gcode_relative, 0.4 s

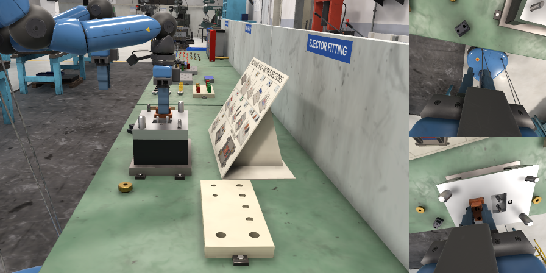R 523 35 145, 0 0 -100, 0 -100 0, 21. L 329 181 181, 0 0 -100, 0 -100 0, 23. Base. Camera 588 -1006 398, 5 95 -31, 100 -4 2

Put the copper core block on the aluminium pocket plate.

T1 G91 G1 X0.1 Y-0.3 Z-7.9 A0.0 B0.0 C0.0 S0.0
